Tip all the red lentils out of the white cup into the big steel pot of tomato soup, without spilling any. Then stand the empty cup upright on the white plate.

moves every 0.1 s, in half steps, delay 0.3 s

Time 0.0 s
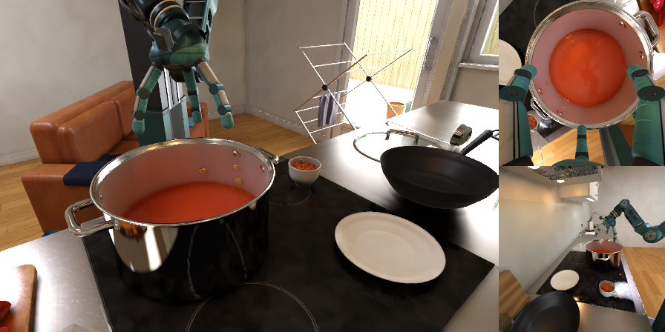C527 R475542373505597478414516549148t500416653i573542653m427542653e463528447

hold
R504500505500498500500t500506500i495497500m505497500
R510502510500496500500t500511500i490494500m510494500
R524508522500492497500t500504501i495497502m505497502
R539512535498486496500t500512503i484491504m516491504
R556514553498478496500t500500499i498499499m502499499
R571518566497472493500i501501498m499501498
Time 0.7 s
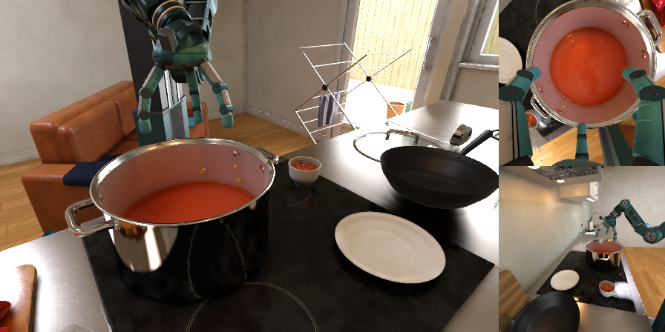C527 R479543377508597478412517545135t500423653i565538654m435538654e463530449

R578520574497468490500t500498498i505503497m495503497
R582520577495466489500t500508501i492495501m508495501
R585520577494464488500t500519502i477486501m523486501
R585520577493462485500t500499499i502501499m498501499
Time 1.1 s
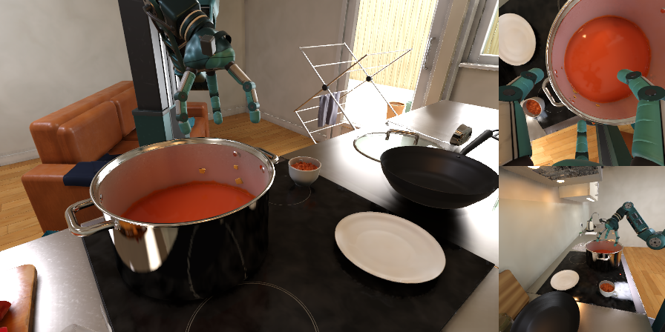C527 R492546389516596477406522528130t500425652i563536653m437536653e468537457

R585524577495462484500t500493499
R584530576493462483500
R577540571493466483500
R570550563493470483500
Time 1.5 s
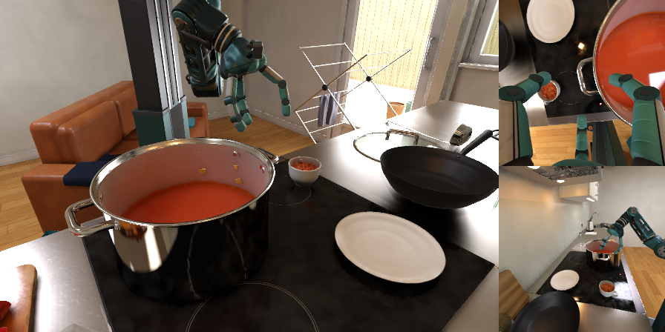C527 R511551405531593479405532500117t500431653i557533654m443533654e473544469

R560558553495478486500
R550562544495484489500
R539558535497490493500
R529552528499494494500
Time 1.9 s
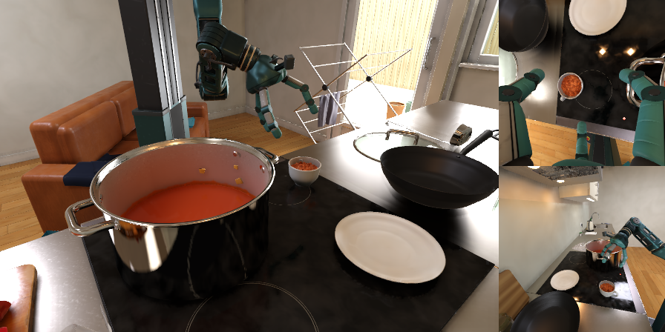C527 R527561419546587482412542478128t500427653i563536652m437536652e474550482

R524544522500496497500
R517534517500496497500
R513524512
R507516507
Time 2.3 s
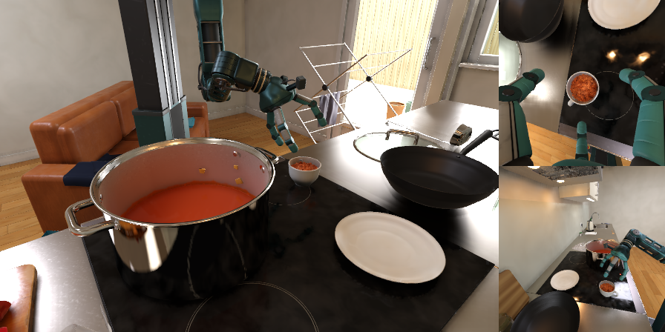C527 R535573426550585484415545472129t500427653i563536652m437536652e474552491

R503508502
R502504501
hold
hold
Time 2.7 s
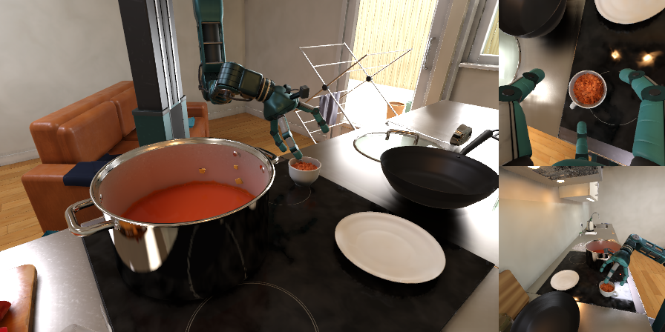C527 R536576427551585484416545471129t500427653i563536652m437536652e474552493

Rt500501499i499499500m501500500
R498504499500500503500t500506499i495497500m505497500
R498512499501500508500
R500530497503500512500t500504500i495497500m505497500
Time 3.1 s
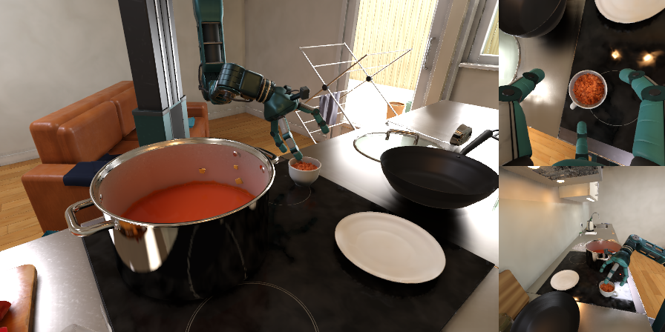C527 R536576427551585484415545471127t500428652i562536652m438536652e474552493

R504546495505500516500m503498500
R509552494504500515500t500501500
R514548495503500510500t500504500i496498500m504498500
R510540497501500506500t500510500i492495500m508495500
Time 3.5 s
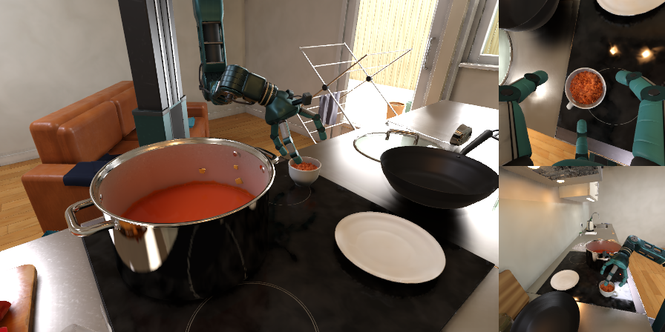C527 R536582427543589486412539472116t500433652i557533652m443533652e475552491

R507530500t500511500i489494500m511494500
R506520502t500509500i489494500m511494500
R504512501t500505500i489494500m511494500
R503508500t500504500i489494500m511494500
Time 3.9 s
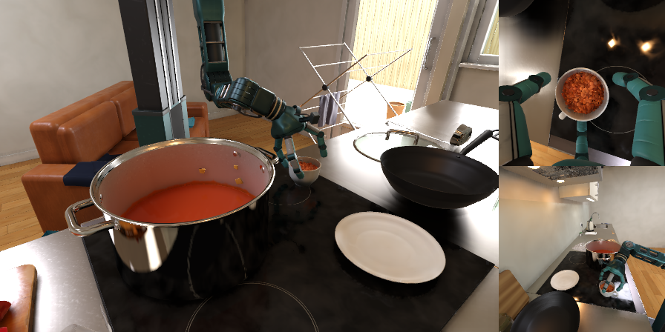C527 R538592426539591487410534473095t500444652i548528652m452528652e477552490

R503506500t500505500i496497500m504497500
R502506501t500501500i494497499m506497499
R502506501t500510500i483490497m517490497
R500506503t500519497i472484492m527484492
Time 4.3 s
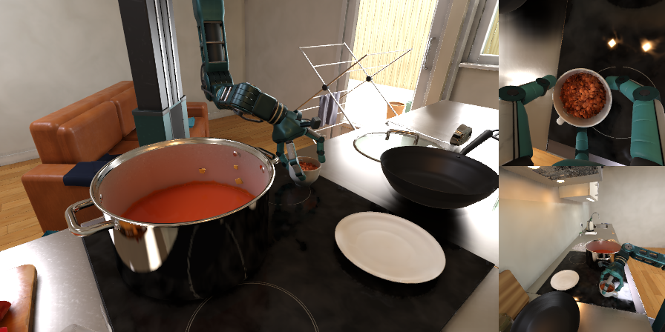C527 R539593426539591487410535473083t500447652i542524652m458524652e477551490

Rt500522496i469482490m529483490
R500506503502500501500t500522496
Rm529483491
R499504502
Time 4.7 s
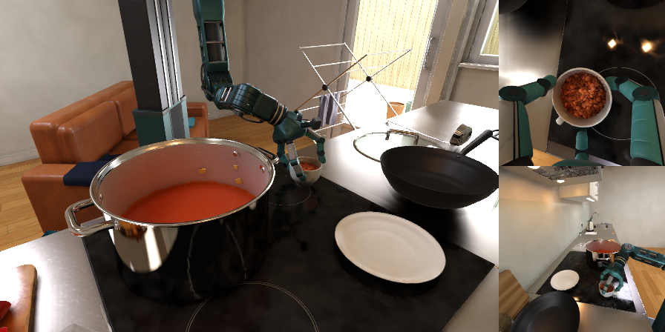C527 R539593426539591487410535473080t500448652i541524652m460523652e477551490

R499500502
R499492502
R497480498
R493464493
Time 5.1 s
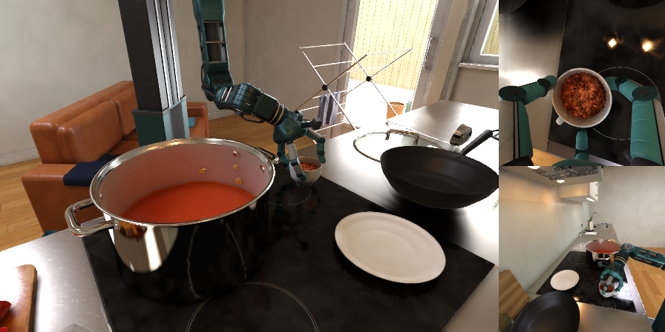C527 R539593426539591488410534473080t500448652i541524652m460523652e477551490

R488448486
R481436481
R473426473500502500500
R467420466500504500500
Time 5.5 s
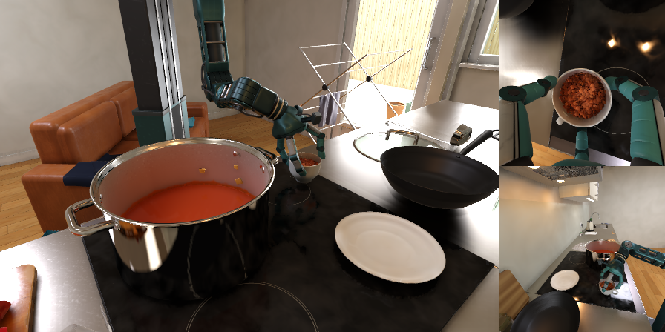C527 R538587425539591488410534473080t500448652i541523652m460523652e477551488

R463414463500506500500
R458414459500506500500
R450418456500508500500
R447422454500510500500
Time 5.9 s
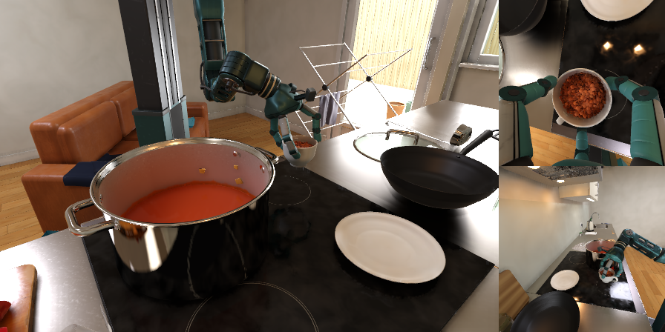C527 R530568417538591486409534476080t500448652i541523652m460523652e477549480

R442430453500512500500
R441440452500512500500
R446454456500510500500i471482490
R454464461500508500500i471482490m529482490
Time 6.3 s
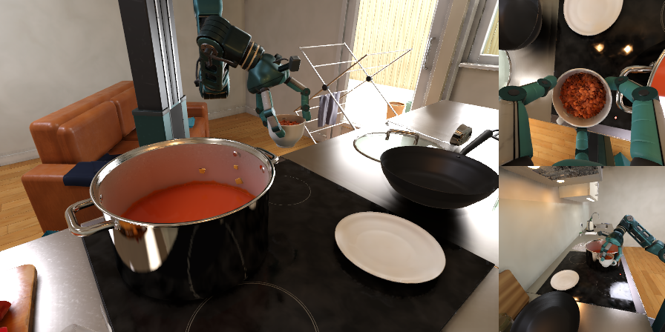C527 R520554408537591484408535482080t500448652i541523652m460523652e475544469

R462472470500508500500i471482490
R469478475499506502500i471482490m529482490
R480486483i471482490m529482490
R487490491500502500500i471482490m529482490
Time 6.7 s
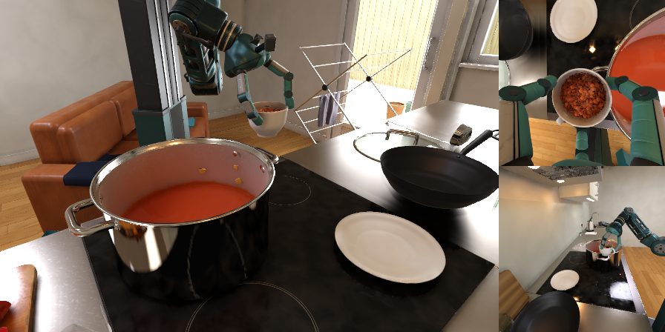C527 R509545400537591482407535488080t500448652i541523652m460523652e471539460

Ri471481490m529482490
Ri471481490m529482490
Ri471481490m529482490
Ri471481490m529482490
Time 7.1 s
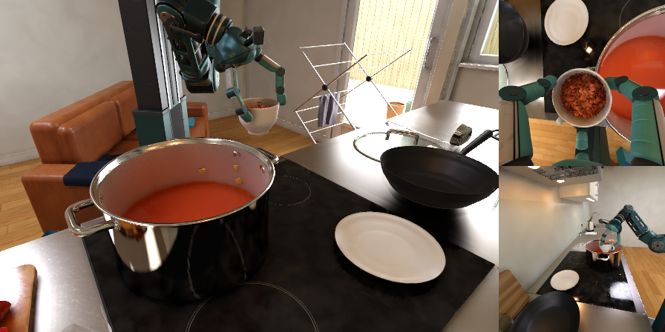C527 R506543397536591481407535490080t500448652i541523652m460523652e469538458

R500498500i471481490m529482490
R495498496i471481490m529482490
R487500491500502500500i471481490m529482490
R476502482499506502500i471481490m529482490
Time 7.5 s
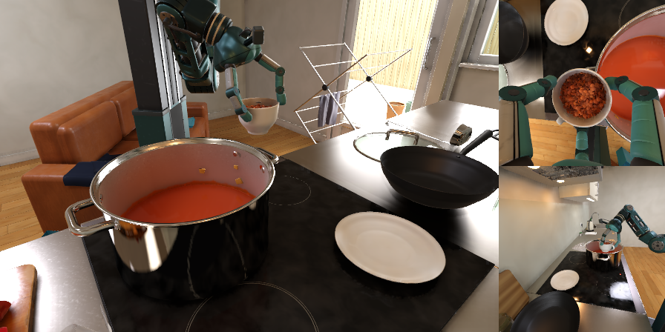C527 R506543397536591481407535490080t500448652i541523652m460523652e469538458

R465504477497508500500i471481490m529482490
R451504469497508500500i471481490m529482490
R437504464496510502500i471481490m529482490
R423502459492512504500i471481490m529482490
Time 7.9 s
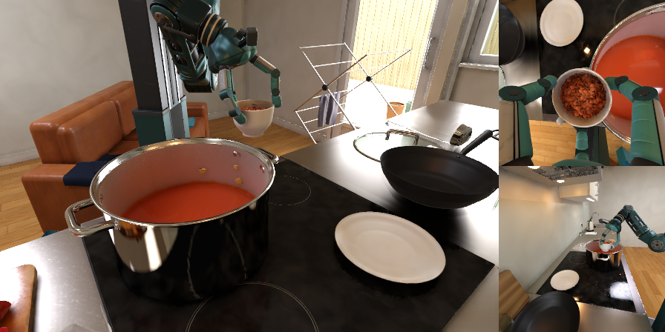C527 R500544393535591479406534493080t500448652i541523652m460523652e467537457

R412500458490514507500i471481490m529482490
R404496462486514509500i471481490m529482490
R400490467483512513500i471481490m529482490
R400486472479510515500i471481490m529482490
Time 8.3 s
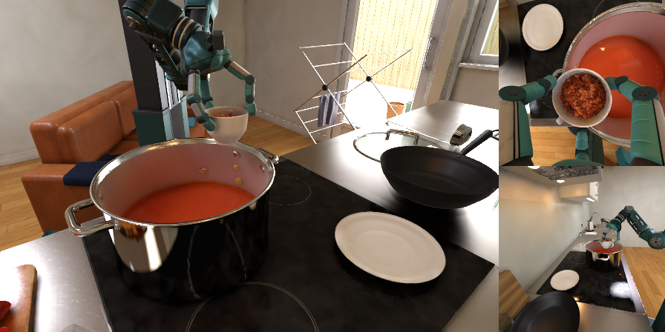C527 R485545385530591472405531499080t500448652i541523652m460523652e460535455

R402482475477510518500t500523496i468481489m532482489
R409480483474508523500
R418478487472506524500
R431480492471504523500
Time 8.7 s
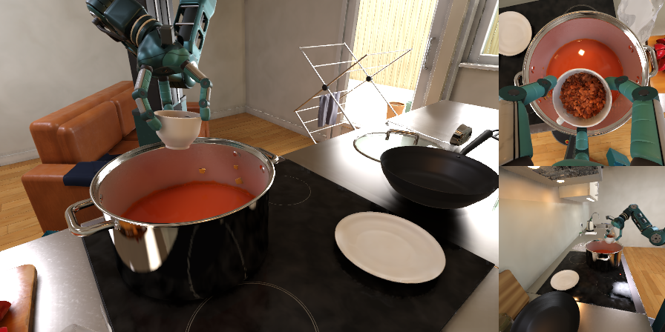C527 R461542377516588455402519504080t500448652i541523652m460523652e452533455

R446480496471504523500
R466482500471500526500
R479484502471498526500
R494486505471496523500
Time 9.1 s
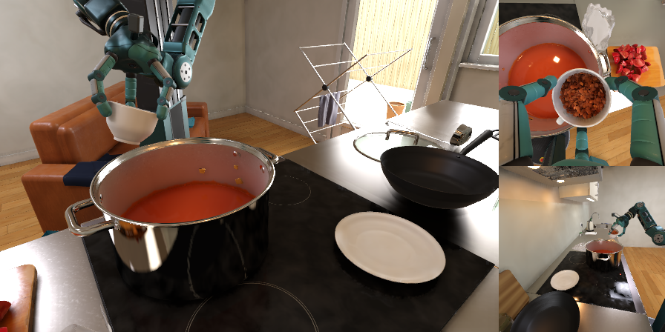C527 R447538375501579439400505504080t500448652i540523652m460523652e449535459

R504488505471496523500
R510488507474496523500
R509490509474496523500
R507490507473496520500
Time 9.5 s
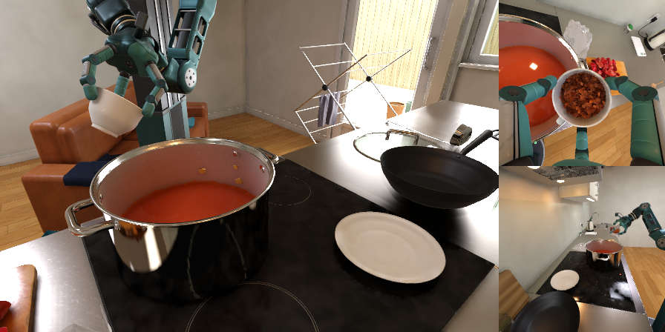C527 R445535375489561421401484502080t500448652i540523652m460523652e452540466

R507492507474496518500
R506492509474496518500
R506492509474496518500
R506494509474494518500
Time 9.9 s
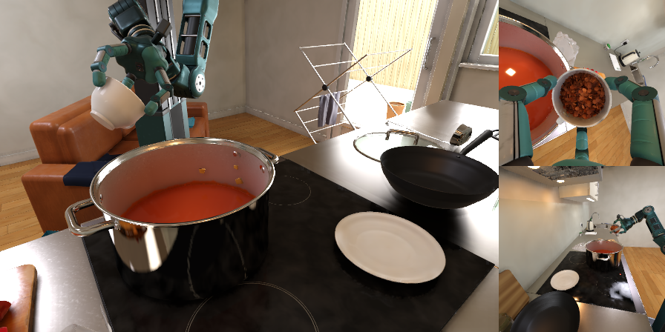C527 R446533376483542411405470504080t500448652i540523652m460523652e456545474

R506494509474494518500
R506494509474496518500
R507494510473496517500
R507498510473496517500
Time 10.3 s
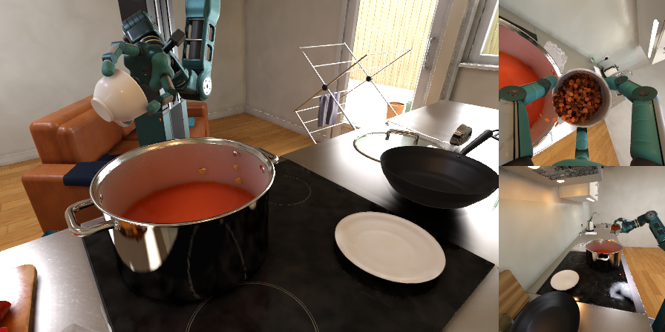C527 R447531378482525405409459506080t500448652i540523652m460523652e460549483

R506498509473496517500
R506496509473496517500
R506498509473496517500
R506500512473496517500
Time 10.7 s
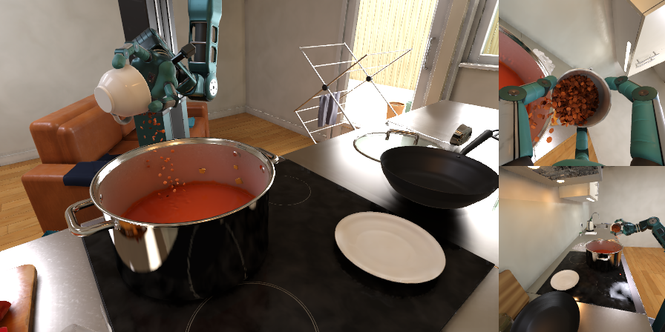C527 R449530379483503401415450513080t500448652i540523652m460523652e464552492

R506500512473496517500
R506500512473496517500
R506500509471496519500
R506502509470494518500
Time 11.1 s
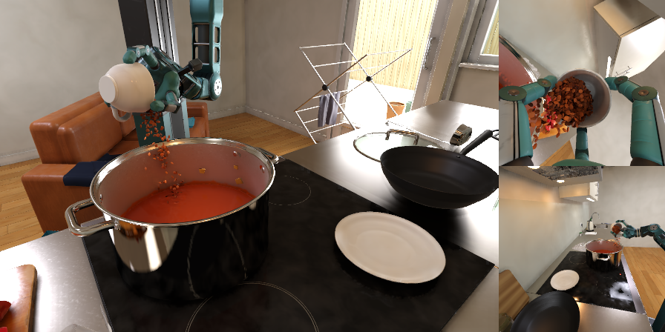C527 R450529382487481403421442521080t500448652i540523652m460523652e466553499

R505504511471494516500
R503504510475498514500
R504502508478498514500
R505502506483496510500
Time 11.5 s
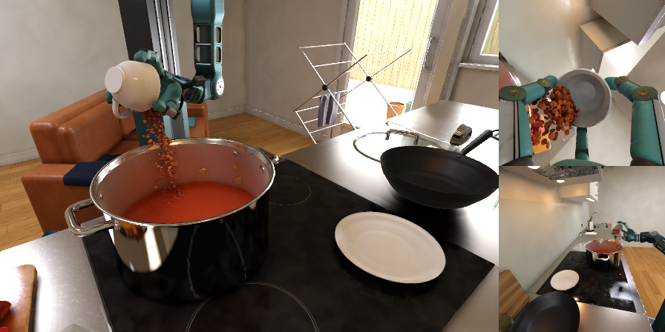C527 R452529384495458409428438532080t500448652i540523652m460523652e467553502

R504500505487498508500
R502500504491498506500
R502500501495500504500
hold
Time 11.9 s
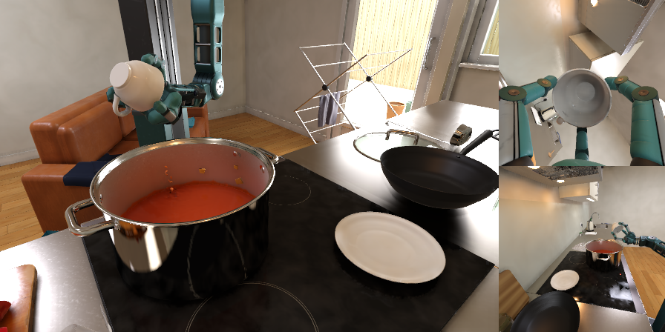C527 R452529385500448415432438538080t500448652i540523652m460523652e467553502

hold
hold
hold
hold
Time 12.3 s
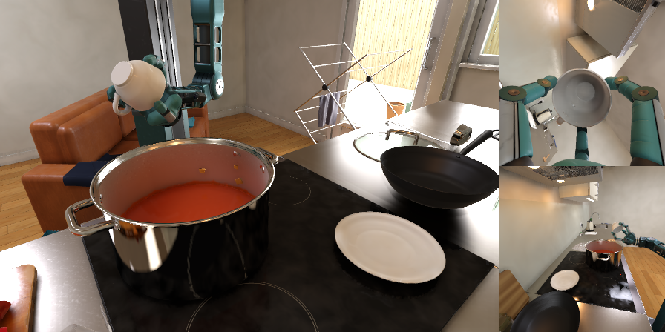C527 R453529385500446416433438540080t500448652i540523652m460523652e467553502

hold
hold
hold
hold
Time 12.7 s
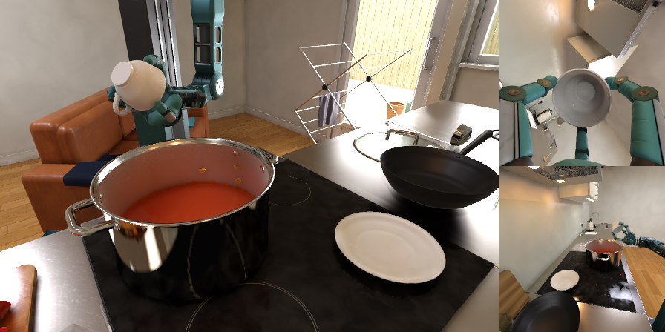C527 R453529385500446416433438540080t500448652i540523652m460523652e467553502

hold
hold
hold
hold
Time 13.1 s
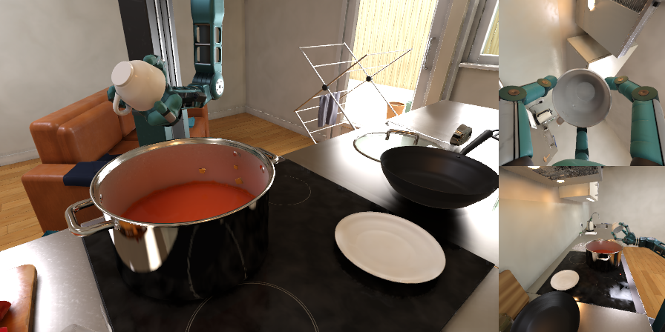C527 R453529385500446416433438540080t500448652i540523652m460523652e467553502

hold
hold
hold
hold
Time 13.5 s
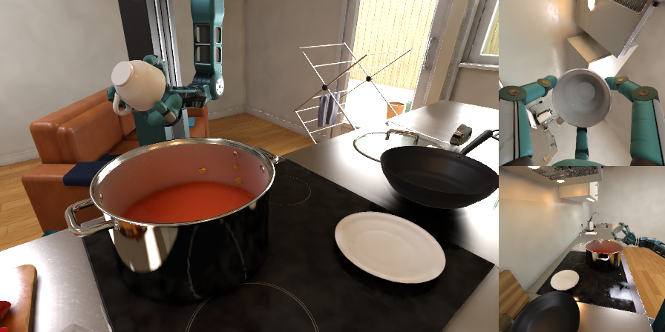C527 R453529385500446416433438540080t500448652i540523652m460523652e467553502

hold
hold
hold
hold
